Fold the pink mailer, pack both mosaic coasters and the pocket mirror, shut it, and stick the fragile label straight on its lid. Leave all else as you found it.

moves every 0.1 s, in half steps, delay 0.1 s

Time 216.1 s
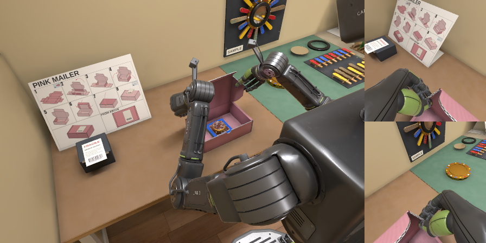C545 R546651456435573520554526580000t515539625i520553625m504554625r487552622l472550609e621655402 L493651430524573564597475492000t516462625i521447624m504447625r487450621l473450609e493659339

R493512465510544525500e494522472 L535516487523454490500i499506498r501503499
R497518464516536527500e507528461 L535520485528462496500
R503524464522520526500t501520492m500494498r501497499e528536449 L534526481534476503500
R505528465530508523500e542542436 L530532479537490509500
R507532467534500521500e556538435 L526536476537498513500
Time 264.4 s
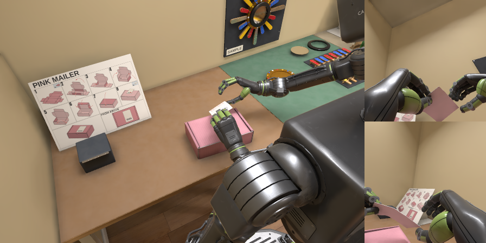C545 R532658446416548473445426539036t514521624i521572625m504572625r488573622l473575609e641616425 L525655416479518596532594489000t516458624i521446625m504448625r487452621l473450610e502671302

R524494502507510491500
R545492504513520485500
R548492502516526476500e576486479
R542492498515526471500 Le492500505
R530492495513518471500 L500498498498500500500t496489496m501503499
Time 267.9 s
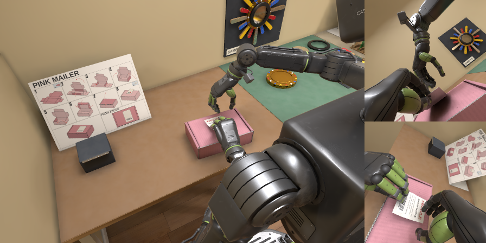C545 R529663433516599496402516493037t515521624i521572625m504573625r488573622l473575609e618618426 L525668413480557579510582443000t515458624i521446625m504447626r487452621l473450610e497669295

R489536493 L504508496
R498522496
R502508498
Lt497490496m500505497
hold
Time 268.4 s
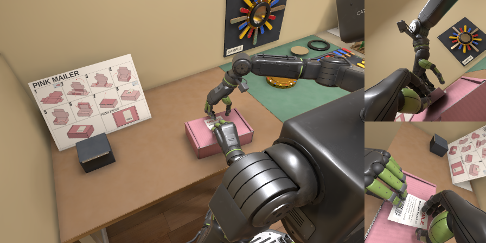C545 R526670432516599496402516493037t515521624i521572625m504573625r488573622l473575609e615622424 L525671412480557579510582443000t515458624i521446625m504447626r487452621l473450610e498669294

hold
hold
hold
R504498500
hold
hold
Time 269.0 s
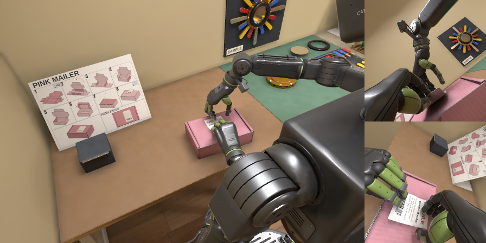C545 R526670432516599496401516493037t515521624i521572625m504573625r488573622l473575609e615622424 L526671412480557579510582443000t515458624i521446625m504448625r487452621l473450610e498669294

hold
R500512498
R500524498
R502528498
R502524498
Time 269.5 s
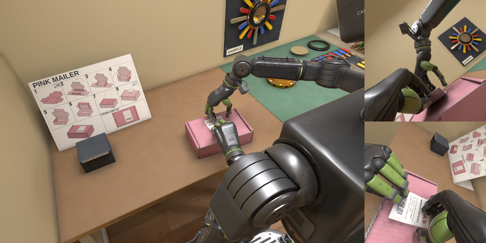C545 R527673432516599496402516493037t515521624i521572625m504573625r488573622l473575609e615624424 L526671412480557579510582443000t515458624i521446625m504448625r487452621l473450610e498669294

R504518498
Rm500502502
Ri500503501m500503502
Lm500504498
Ri500504501m500504502 Lt498492498i500504499m500503499
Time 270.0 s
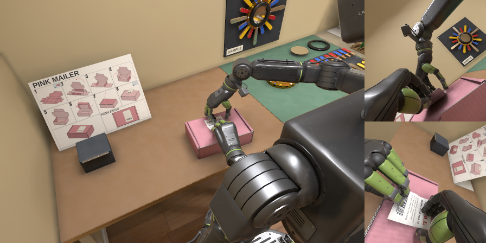C545 R526674432514599497401514493034t515521624i521570624m504570624r488573622l473575609e615625423 L526671412480557579510582443000t515458624i521446625m504448625r487452621l473450610e498669294

R508518499i501505502m500505503 Lt499497499i500501499m500501499
R506522499m500506503 Lt500501500i500499500m500499500r500499500l500499500
Ri501506501 Lt500503500i500497500m500497500r500496500l500496500
Ri500507501m499507503 Lt500505500i500495500m500495500r500494500l500495500
R508522499i500508501m499508503 Lt500515499i500488500m500487500r499482500l499483501
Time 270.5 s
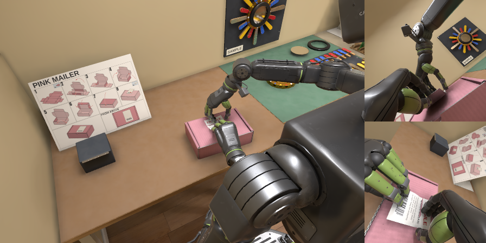C545 R526674432514599497401513493033t515521624i521569625m504569624r488573622l473575609e615625423 L526671412480557579510582443000t515460625i521445625m504446625r487451621l473449610e498669294

Ri500509502m499509504 Lt500516499i500491501r500484501l500486500
R508522499i501510502m499510504 Lt500514498r500488500
Rm499511504 Lt499509498i500498500r501496500l500495499
Ri501511502m499511504
Rm499512504
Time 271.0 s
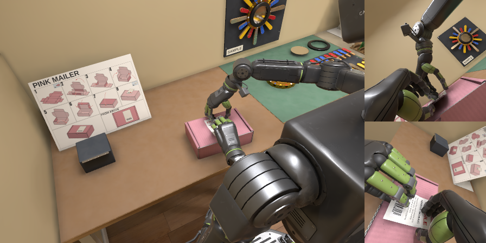C545 R526674432513599497401513493033t515521624i521569625m504569624r488573622l473575609e616625423 L525671412479557580510582444027t516476623i521434626m504434625r487433622l473433610e498669294

Ri501512501m499512504 Lt499501500l500499500
Ri501512501m499513504 Lt499500501
Ri501512501 Lt499498501
Ri501512501m499513504 Lt499497501
Rm499513504 Lt500496501
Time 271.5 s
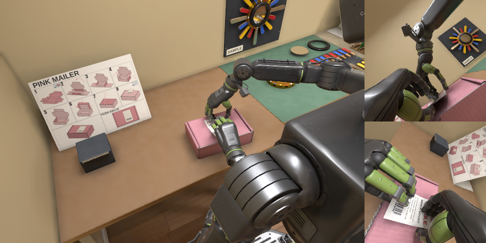C545 R526674432513599497401513493035t515521624i521571625m504571624r488573622l473575609e616625423 L526670412480557580510582444029t515478624i521434625m504433625r488433622l472431609e498669294

Rm499513504 L496502502498500498500t500496501
Rm499514504 L496500504488500495500
L495498507477500492500t500498500
L495498509467500489500
Rm499514504 L497500508461500487500
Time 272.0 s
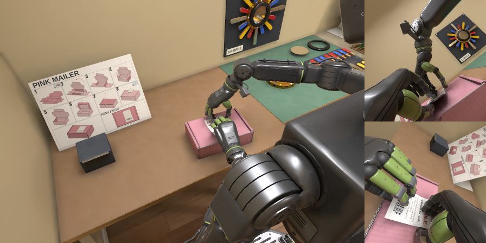C545 R526674432513599497401513493036t515521624i521572625m504571625r488573622l473575609e616625423 L526671412482564574513577437024t515473625i521434625m504433625r488433622l472431609e497668296

L500500504465500489500
Rm499515504 L502500498475500492500
L501500492486500495500
Rm499515505 L501498490492500497500
Rm499516505 L501498492
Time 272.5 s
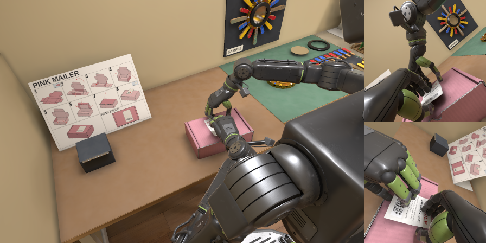C545 R526674432513599497401513493036t515521624i521573625m504571625r488573622l473575609e616625423 L526671411487582555518557420024t515473625i521434625m504433625r488433622l472431609e493667305

L501498492498500498500
L501498492496500498500e503504494
L501498492496500498500
Ri500508501m500517504
hold
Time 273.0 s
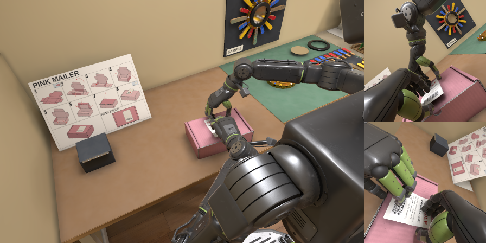C545 R526674432513599497401513493037t515521624i521574625m504571625r488573622l473575609e616625423 L527671408489584552519554418024t515473625i521434625m504433625r488433622l472431609e494668304

Ri500507501
Rm500517504 L498500500
Ri500506501m500518504 L494500499
R504518500 L477500494508496503500
R504512500i500505501 L455498488518490504500
R502512498i500504501 L436498482525486506500
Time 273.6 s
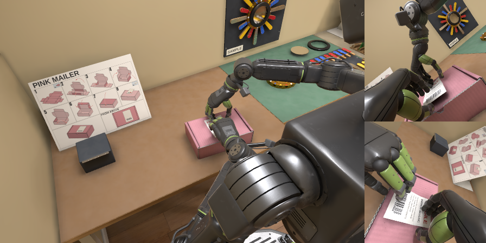C545 R527674432514599497401513493038t515521624i521576626m504573625r488573622l473575609e616625423 L524670407486582555520557420024t515473625i521434625m504433625r488433622l472431609e493667302

Ri500502501 L426500485525486508500
Ri500501501m499516504 L430506500517490507500
Ri500501500 L439512515508496503500
Ri500500499 L459520516
L483526508
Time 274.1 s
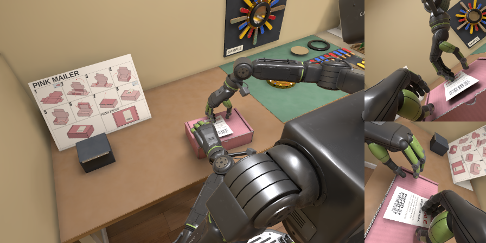C545 R527673432514599497401514493039t515521624i521576627m504573626r488573622l473575609e616625423 L506672407478572566523569432024t515473625i521434625m504433625r488433622l472431609e487663291

Ri500498499m499515503 L496528502e515508493
Ri500497499e496496500 L500530502e517510492
Ri500497500m500515503 L500526502t500507501
Ri500498500 Lt500513503
Lt500516504
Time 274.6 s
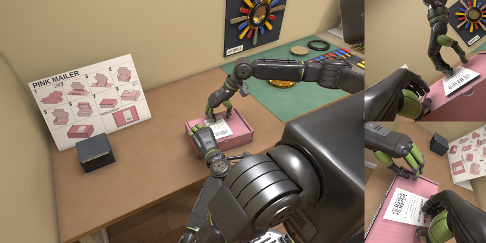C545 R527673432514599497401514493037t515521624i521573625m503574626r488573622l473575609e616624424 L506676407478571566523570432012t515461621i521434625m504433625r488433622l472431609e489664289

Rm501513503 Lt500519504
R498514498 Lt500522505
R486514497 Lt500524505
R471514495m501513503 Lt500526505
R475514488 Lt501527504
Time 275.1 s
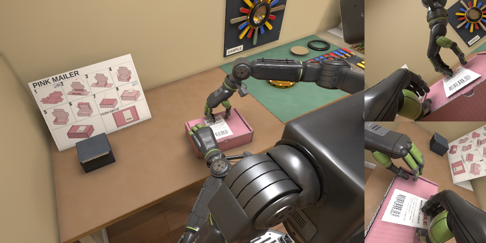C545 R525674432515599497401514493036t515521624i521572625m504572626r488573622l473575609e615624423 L506675407478571567523570433014t515463622i521434625m504433625r488433622l472431609e489664290

R488514479m500514503 Lt501529504
R505514469 Lt501531504
R519514460m500514503 Lt500532504
R524514456 Lt500534503
R524514454m501508502 Lt500535503
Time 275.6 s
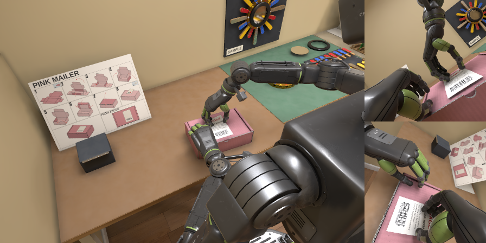C545 R524673426514599498401514494040t515521624i521572625m503579626r488573622l473575609e614624423 L505675408478571567523571433016t516465623i521434625m504433625r488433622l472431609e488664290

R522514454m501504502 Lt500536502
R522514452m502501502 Lt500537502
R520512454m502499502 Lt500538501
R522512458m502498501 Lt500539501
R530510473m501497501 Lt500540501
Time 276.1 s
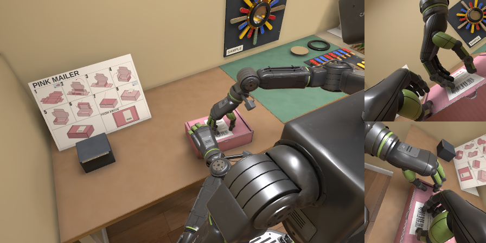C545 R528674414514599497401514493040t515521624i521572625m504579627r488573622l473575609e619626423 L505674408478571567523571433018t516467623i521434625m504433625r488433622l472431609e488664290

R539510490m501497500
R543508508m500496500
R542508518m500495500
R527508530m499496500
R508508539m499497500
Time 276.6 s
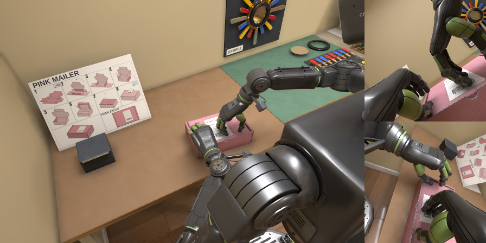C545 R537674414515599497401515493037t515521624i521572625m505574626r488573622l473575609e627627423 L505674408478571567523571433019t516468623i521434625m504433625r488433622l472431609e488664290

R496508547
R490508547 Lt499539501
R488510549
R488512549m499505501
R490512549m499506502
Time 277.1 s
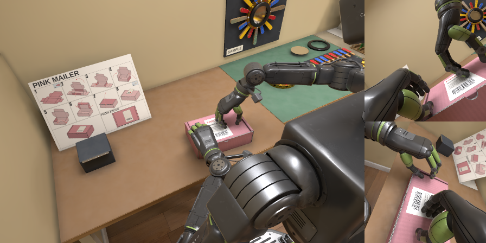C545 R535674425515599496401515492033t515521624i521570625m504567624r488573622l473575609e626626423 L505674408477570567523571433019t516468623i521434625m504433625r488433622l472431609e488664290

R490514549i499503501m499507502
R490514547i499504501m499508502 Lt499538500
R494514543i499505501
R499516530i500506501m499509503 Lt499537501
R501516516i500507501m499509503
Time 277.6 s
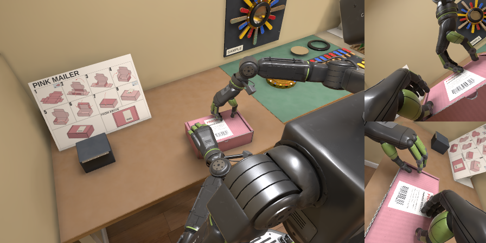C545 R532674435514599496401514492033t515521624i521569625m504569624r488573621l473575609e621625424 L505674408477570567523571433019t516468623i521434625m504433625r488433622l472431609e489664290

Rm499510503
Ri500508501 Lt500536501
R498502504500500500500m499510503
Ri500508502m499511504
Ri500505501m500509503 Lt500536501
Ri500499500
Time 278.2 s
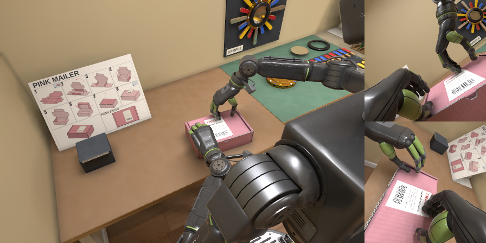C545 R532674436513599497401513492038t515521624i521576626m503573625r488573621l473575609e621625424 L505674408478571567523571433019t516468623i521434625m504433625r488433622l472431609e488664290

hold
R498500502500500500500i500498499
Ri500497499
Rm500506502 Lt500536502
R500502500m500504501
Rm500503501
R500500502500500500500
Rm500502501 Lt501536501
R498500500m500501500
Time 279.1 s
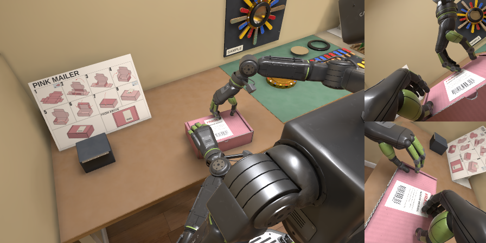C545 R532673436513599497401513492038t515521624i521573625m504576627r488573621l473575609e621625424 L505674408478571567523571433019t516468623i521434625m504433625r488433622l472431609e488664290

Rm500500501
Rt500491500i500509500m500510499r500509500l500509500 L502520498t501548498i500488500m500489500r500488500l500488500
Rt500483500i500517500m501519499r500515500l500516500 L502502498t502560494i500477501m500478500r500479500l499477499
R502498502500500498500m501521498r500515500 L504480496t502560493m500479500
R504488502499502494500i500509500m500518498 L501462494t503553491i500487500r500487500l500489498
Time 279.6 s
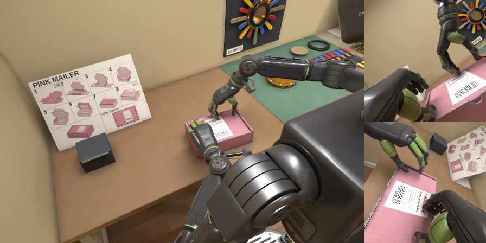C545 R531673436513599497401513492060t514511624i521584625m504585625r488584622l472588609e621624424 L505671409478571567523571433047t517481626i521418626m504419626r487419622l472414610e488664290

R510476501499504494500m500512498l500502499 L493450487t501542489i500496499
R520454500500510498500m499500500 L474448476t500525491
R540440502498520504500m500492501 L452446462t499505497l501501501e451458468
R571442506499534508500m500490501 L435450452t496478506
R597450507497548512500 L431456448t496472507
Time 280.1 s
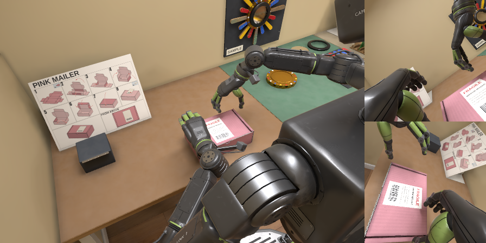C545 R538663437513599495401513503073t514504624i521589625m504594625r488589622l473589609e626621425 L497659403478572566523569432096t519525617i521411625m504411625r487410622l472409608e478657289

R613452510497556514500l499503499 L442466459t497475506l500499500
R617452510497560512500 L463478473t499486502
R615454510495558512500e627470459
R605458509497552512500e610466454 L498496496
R581468505497540508500e581472461
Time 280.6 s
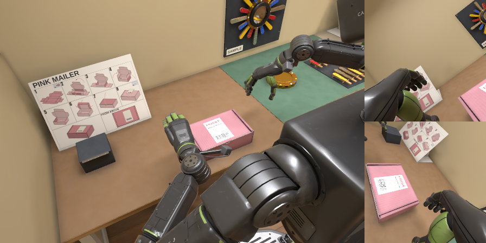C545 R567651439496599490415502552071t514504624i521589625m504590625r488589622l473589609e660616419 L486652395478572566523569432070t515496624i521410625m504411625r487410622l473409609e467641278

R550478502498528504500 L500500498
R522490500498514502500
hold
R500500500
hold
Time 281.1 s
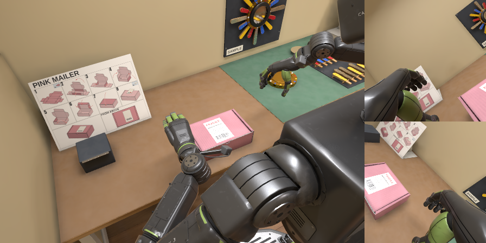C545 R576647439491599490425500566071t514504624i521589625m504590625r488589622l473589609e672612412 L486652395478572566523569432070t515496624i521410625m504411625r487410622l473409609e467641278

hold
hold
hold
hold
hold
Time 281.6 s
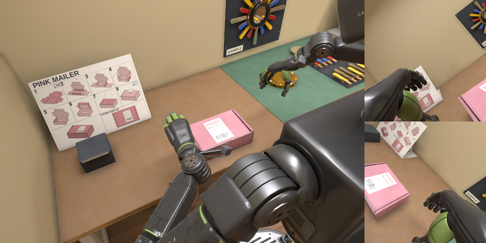C545 R576647439491599490425500566071t514504624i521589625m504590625r488589622l473589609e672612412 L486652395478572566523569432070t515496624i521410625m504411625r487410622l473409609e467641278

hold
hold
hold
hold
hold
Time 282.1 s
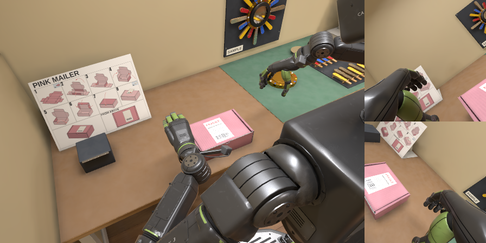C545 R576647439491599490425500566071t514504624i521589625m504590625r488589622l473589609e672612412 L486652395478572566523569432070t515496624i521410625m504411625r487410622l473409609e467641278

done
